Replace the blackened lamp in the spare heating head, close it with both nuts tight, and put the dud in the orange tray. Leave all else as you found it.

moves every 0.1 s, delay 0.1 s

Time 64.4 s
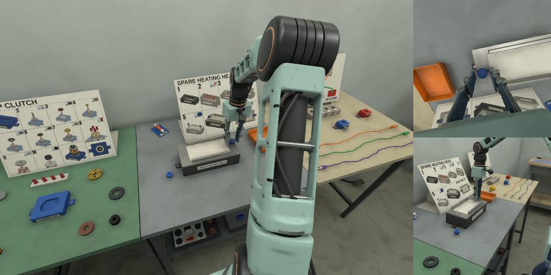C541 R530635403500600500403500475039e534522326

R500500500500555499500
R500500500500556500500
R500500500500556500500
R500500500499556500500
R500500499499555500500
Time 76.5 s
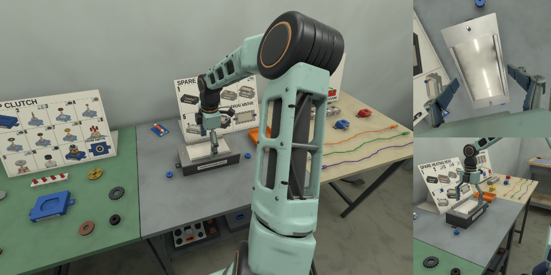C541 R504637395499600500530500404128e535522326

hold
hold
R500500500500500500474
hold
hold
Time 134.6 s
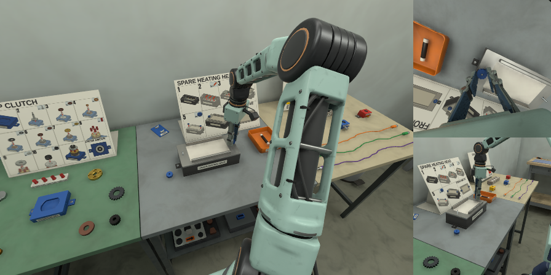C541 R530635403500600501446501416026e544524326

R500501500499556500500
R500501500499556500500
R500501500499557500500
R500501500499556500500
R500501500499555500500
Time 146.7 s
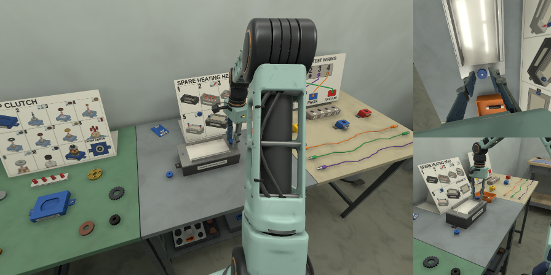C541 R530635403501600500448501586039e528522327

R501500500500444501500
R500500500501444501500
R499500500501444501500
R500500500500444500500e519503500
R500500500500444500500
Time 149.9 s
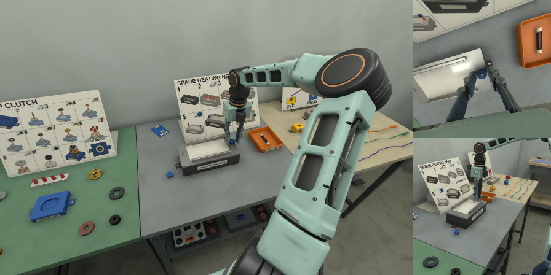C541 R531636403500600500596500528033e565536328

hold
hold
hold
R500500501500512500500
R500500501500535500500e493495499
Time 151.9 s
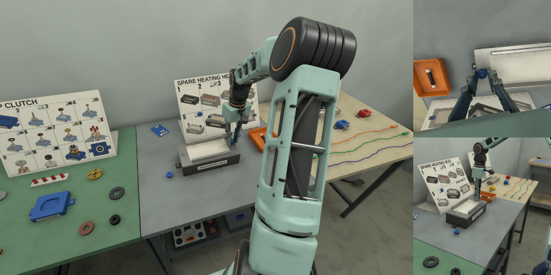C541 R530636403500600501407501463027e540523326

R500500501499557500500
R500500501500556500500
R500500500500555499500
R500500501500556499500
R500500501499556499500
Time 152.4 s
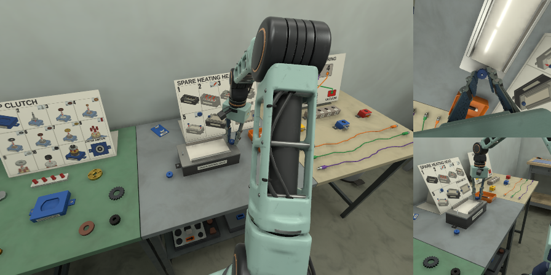C541 R530636403500600500422500562027e532522327

R500500501499557499500e486501502
R500500500499556499500
R500500500499555499500
R500500501499556499500
R500500501499555499500
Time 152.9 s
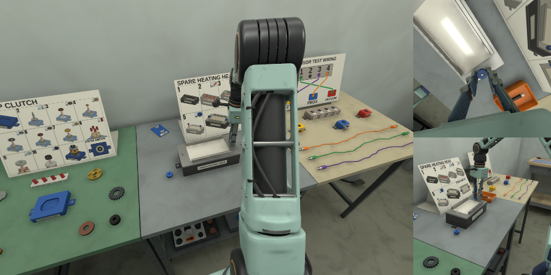C541 R530636403500600500515500599027e524522327

R500500501499556499500
R500500501499556500500
R500500501499555500500
R500500501500549500500e490503501
R500500501500537500500
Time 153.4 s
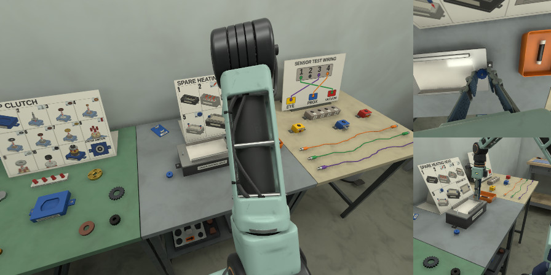C541 R530636403500600499593500537027e515523328

R500500501500522500500
R500500501500509500500
hold
hold
R500500501500500500515
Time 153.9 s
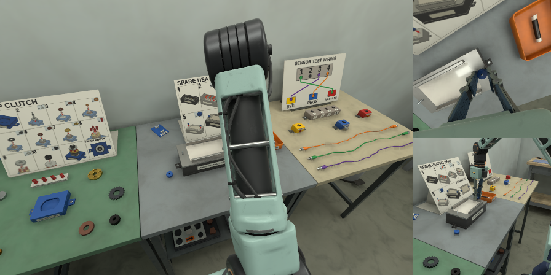C541 R530636403500600500599500510027e513524328

R500500501500500500512
hold
hold
R500500499500487500500
R500500499500465500500
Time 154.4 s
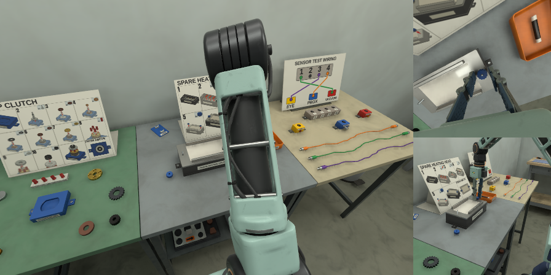C541 R530635403500600500599500512039e513524328

R500500500500449500500
R500500500500444500500
R500500500500444501500
R500500500500445501500
R500500500500444500500
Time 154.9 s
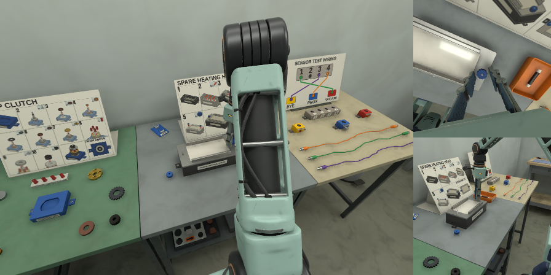C541 R530635403500600499548500588039e519523328

R500500500500445500500
R500500500500444501500e518498499
R500500500500444501500
R500500500501445501500
R500500500501444501500
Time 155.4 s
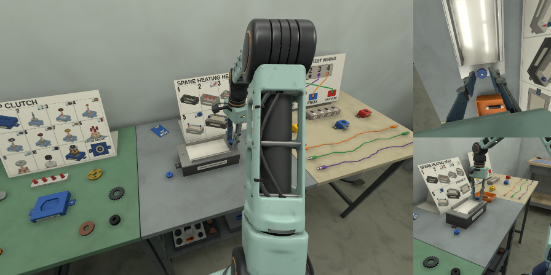C541 R530636403501600500448501585039e527522327

R500500500500444500500
R500500500500444500500
R500500500500444500500
R501500499500445501500
R500500500500445501500e520504499
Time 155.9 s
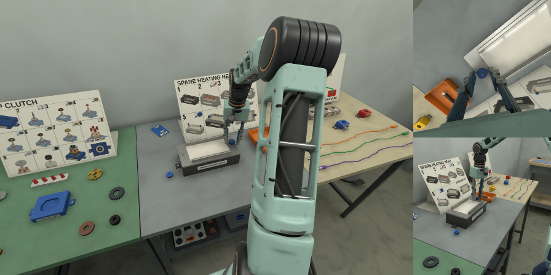C541 R530636403501600501400501497039e535522327

R500500500500444500500
R500500500501443500500
R499500500501444501500
R500500500500445501500
R500500500500445500500
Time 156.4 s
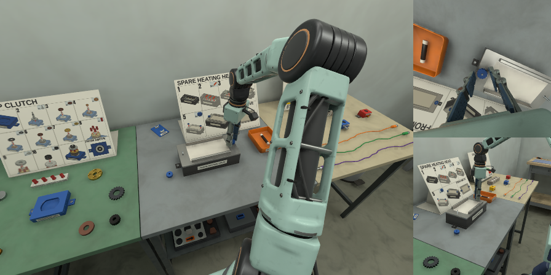C541 R530635403499600501452500412039e544524327

R500500500501445500500
R500500500501444500500
R500500500500445501500e520510502
R500500500500444501500
R501500500500444500500
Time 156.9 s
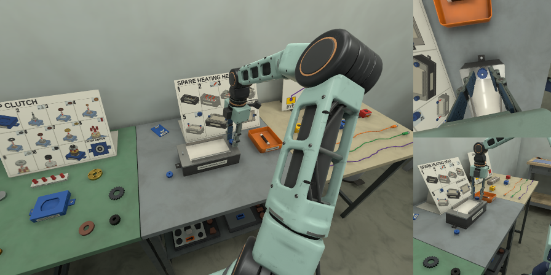C541 R530636403499600500552500415039e553528327

R500500500501445500500
R500500500501445501500
R500500500501444501500
R500500501501451500500
R500500500500463500500e511511502
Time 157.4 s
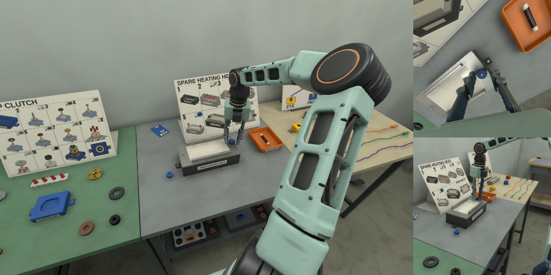C541 R530636403499600500600501501039e562533328

R500500500500478500500
R500500500500491500500
hold
hold
hold
R500500500500500500479
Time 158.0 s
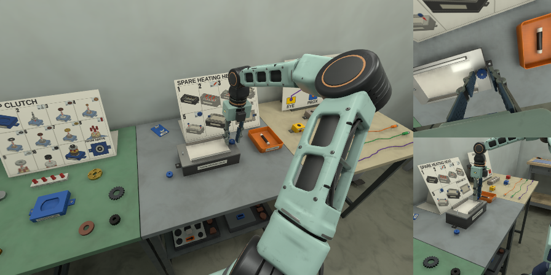C541 R530635403500600499596500529039e565536328

hold
hold
hold
hold
hold
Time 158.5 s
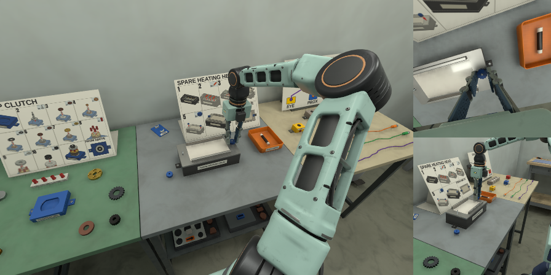C541 R530635403500600499596500529026e565536328

R501500500500513500500
R501500500500535500500
R500500500500551500500
R500501500499555500500
R500501500499555500500
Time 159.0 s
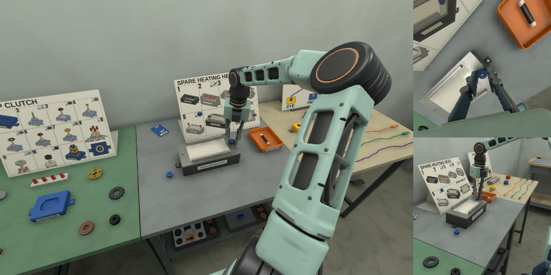C541 R530635403499600500597501474026e561533328

R500501500499556499500e486491499
R500501500499556499500
R500501501499555499500
R500501501499556499500
R500501501499557499500
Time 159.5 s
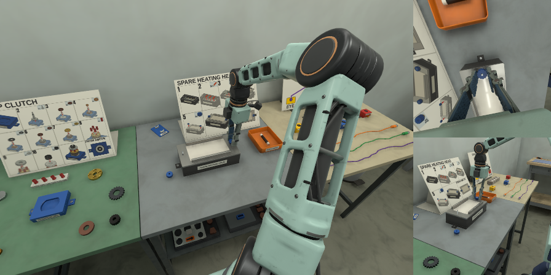C541 R530635403499600501526501403026e553528327

R500501501499555499500
R500501501499555499500
R500501501499556500500
R500501501499556500500
R500501501499556500500e486498502
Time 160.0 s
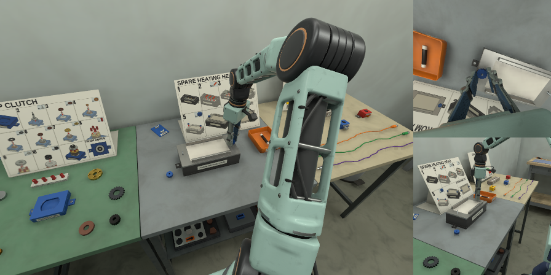C541 R530635403500600501429501429026e543524326

R500501501499555500500
R500502501499556500500
R500502501499556500500
R500502501499555500500
R500502501499556499500
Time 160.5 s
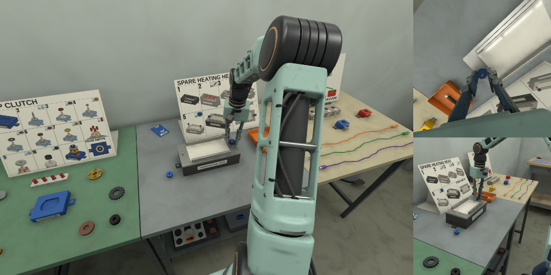C541 R530635403500600501403500525026e535522327

R500502501499556499500
R500502501500555499500e487500501
R501502501500556499500
R501502501499557499500
R501502501499556499500
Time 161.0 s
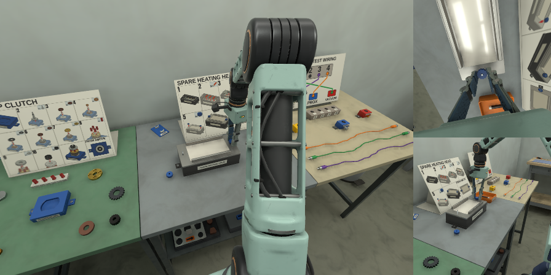C541 R530635403500600500474500596026e527522327

R500502501499556499500
R500502500499555499500
R500502500499556499500
R500502500499556499500
R500502500499556499500
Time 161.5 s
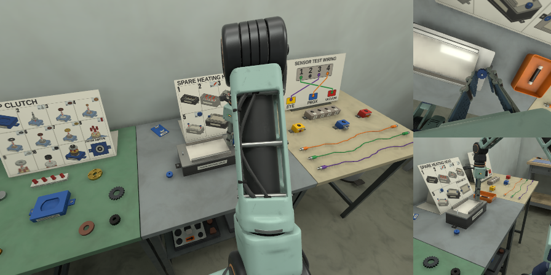C541 R530635403500600500570500571026e518522328

R500502500499549500500e490504503
R500502500499537500500
R500502500499523500500
R500502500500511499500
hold
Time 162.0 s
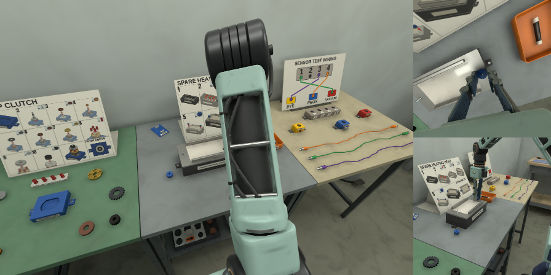C541 R530635403500600499599500513026e513524328

hold
R500502500499501500518
hold
hold
R500500500
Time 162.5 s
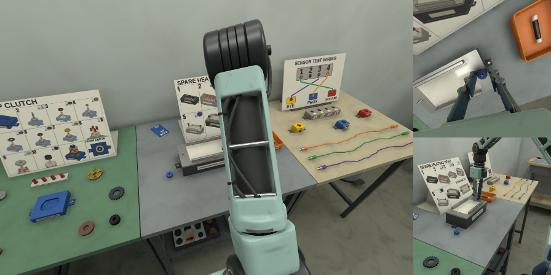C541 R530636403500600499599500511041e513524328

R500499500
R500494500500499500500
R499488499500495500500
R494482497500481500500
R486480494500467500500
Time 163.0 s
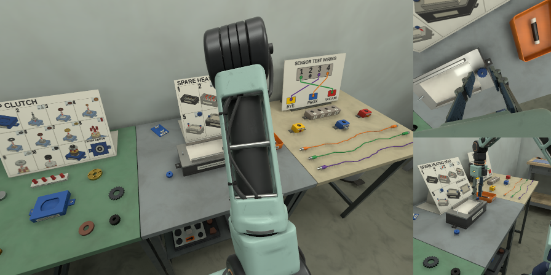C541 R530632402500600499599500517044e513523327

R476485489500456501500
R469493485500450501500
R466498483500447500500
R465500483500447500500
R464500483500447501500
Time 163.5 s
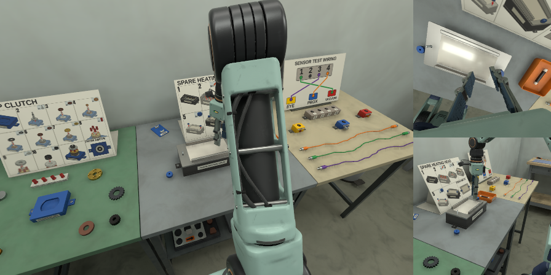C541 R515627396501600500549500587044e513517319

R465500484500448501500
R465500484500448500500
R465500483500447500500
R466500484499448501500
R465500483499447501500e503498497
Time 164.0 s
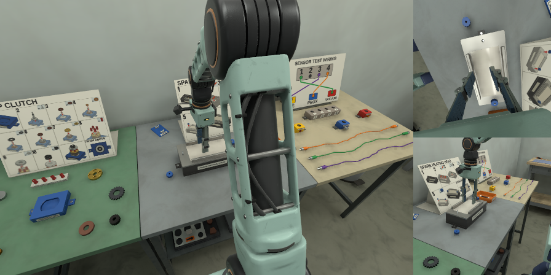C541 R496627387501600501455500589044e513513314

R465500484500448500500
R465500483500447501500
R465502483499448501500
R466504484500448501500
R467510485500447501500
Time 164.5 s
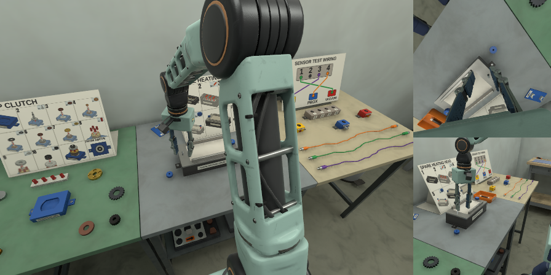C541 R477628378501600501401501511044e513512312

R470516486500447500500
R476525488500448500500
R482531491500450501500
R491530495500462501500
R496525498500476501500
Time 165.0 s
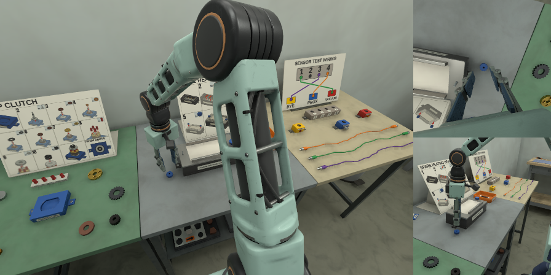C541 R464640372500600501433501426044e511516319

R499516499500489501500
R500508500500497500500
R500503500
R500501500
hold
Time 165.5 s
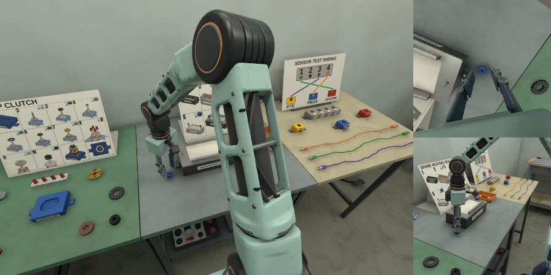C541 R463646372500600501445500416044e510520323

hold
hold
R500505500500493500500
R500510500500485500500
R500514500500484500500e505508512
R500515500500487501500e504509512
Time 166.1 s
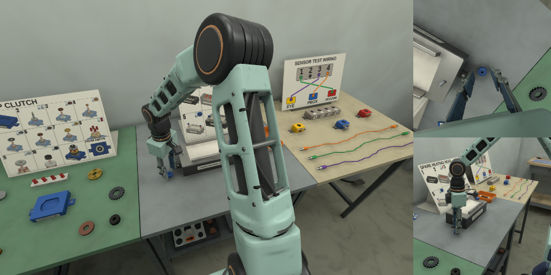C541 R463649372500600500457500410044e510521325

R500512500500492501500
R500507500
R500503500
hold
hold
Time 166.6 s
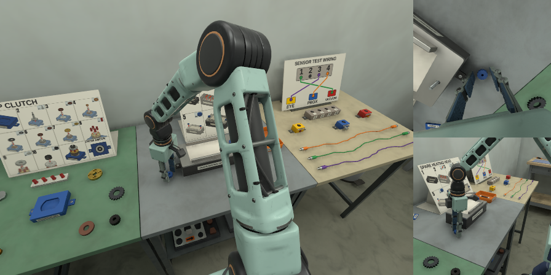C541 R463654372499600500466500406044e511524328

R500499500500500500473
hold
hold
hold
hold
hold
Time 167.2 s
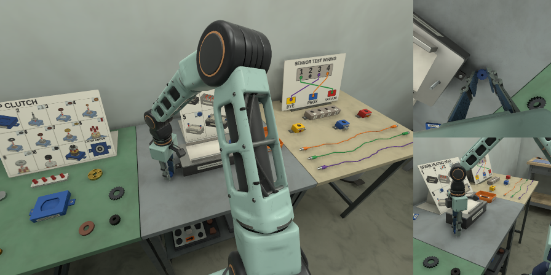C541 R463653372499600500466500406027e511524328

hold
hold
R500494500500498500500
R500488500500493500500
R500480500500476500500
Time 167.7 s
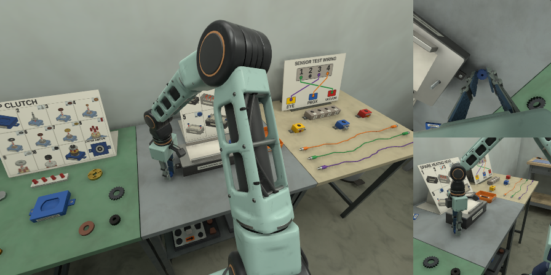C541 R463653372499600500468500405026e512524328

R500475501500457500500
R501473502500449500500
R502473502500446501500
R503473503500446501500
R504473505500446500500
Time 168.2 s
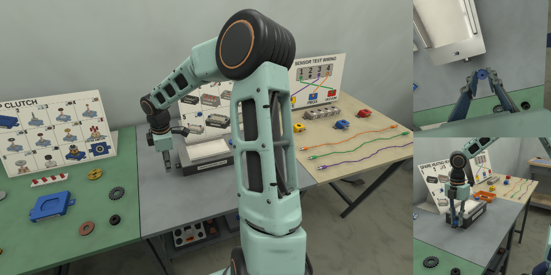C541 R464640372499600500540501408026e521521326

R506476508500447500500
R509479511500446500500e524507507
R513484514500447501500
R516489518500445501500
R517496520500445500500
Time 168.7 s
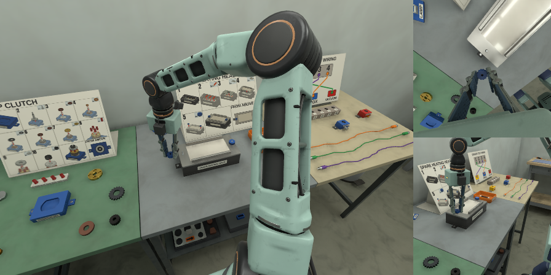C541 R468627377500600500599500484026e532523328

R517502520500448500500
R515507517501456501500
R513509514501464501500
R507508508501480500500
R501506503
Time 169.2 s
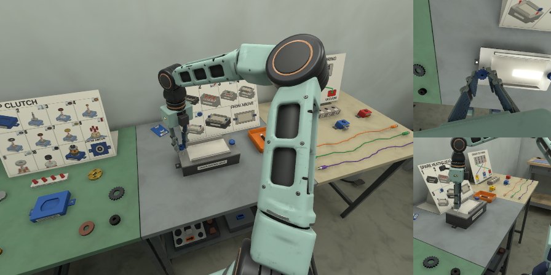C541 R477628386500600499575501566026e543533335

hold
R500501499
hold
hold
hold
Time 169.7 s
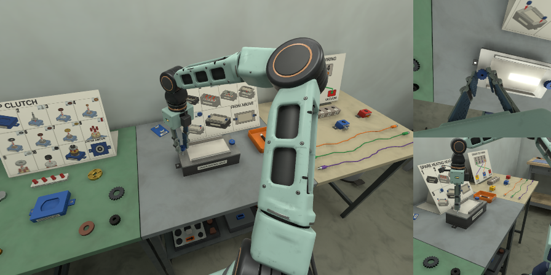C541 R477630387500600500571500570026e543534336

R499504500
R499507500
R499507500
R500505500
hold
hold
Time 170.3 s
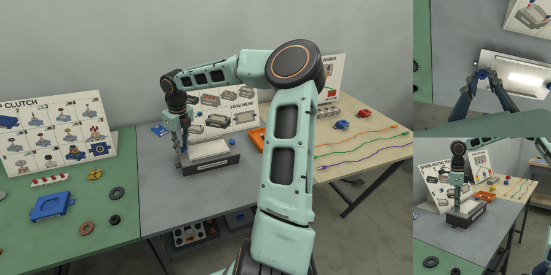C541 R477632387500600500571500570026e543535337

hold
R500505501
R500507500
R499507500
R500505500500504500500
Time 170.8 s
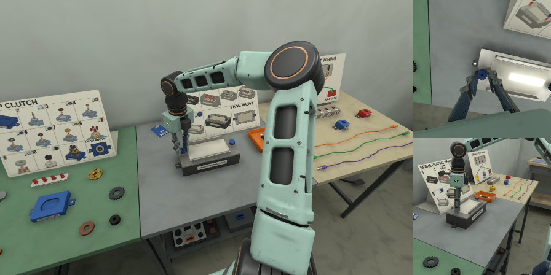C541 R477634387500600499571500570026e543535337

R500503500500523500500
R499501500500544500500e491492495
R499499501499554500500
R499499501499556500500
R499499501500555499500
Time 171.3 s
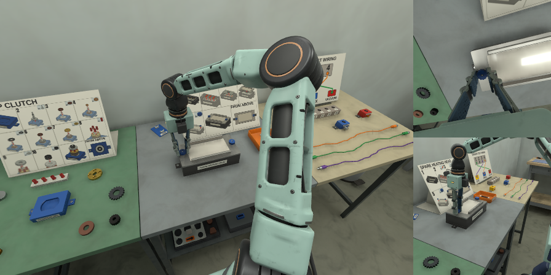C541 R477636387500600499597500523026e539532336

R499499500500555499500
R499499500500556499500
R499499500500556499500
R498499501499556499500
R498499501499556499500e485493494
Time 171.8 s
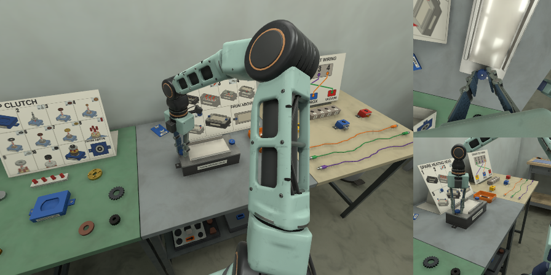C541 R477636387499600500569501427026e531525330

R498499501499556499500
R498499501499556499500
R498499501499555499500
R498500501500556500500
R498500501500556500500
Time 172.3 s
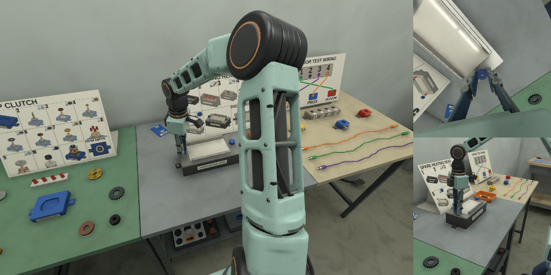C541 R477636387500600500471500404026e522521327

R498500501499555500500
R498500501500556500500
R499500501500557499500
R499500501500556499500e488499496
R499500501500556499500
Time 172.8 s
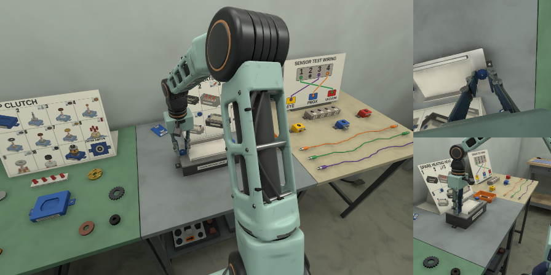C541 R477636387500600501403500477026e513519323

R499500501500556500500
R499500501500555499500
R499500501500555499500
R499500501500556499500
R499500501500556499500
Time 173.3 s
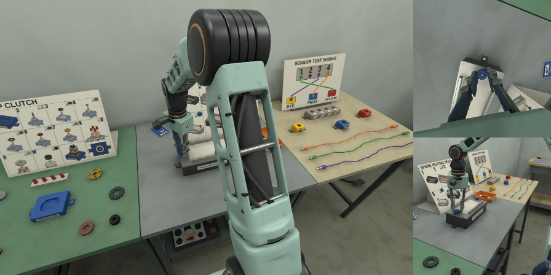C541 R477636387500600500431500572026e507518320

R499500500499555499500
R499500500499555499500
R499500500500556499500
R499500500500557499500
R499500500499554499500e489502497
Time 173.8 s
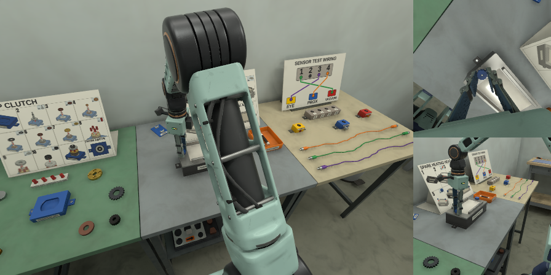C541 R477636387500600500528500596026e499518317

R499499500499543500500
R499499500500530500500
R499499500500515500500
R499499500500505500500
hold
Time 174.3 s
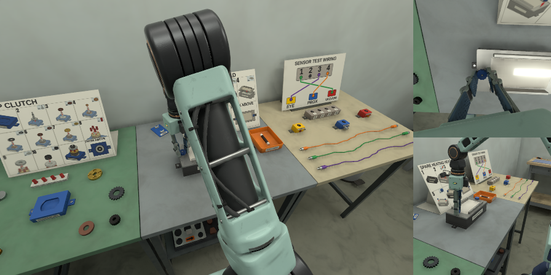C541 R477636387500600500582500557026e495519315

hold
R499499500500499500514
R499499500500499500513
hold
hold
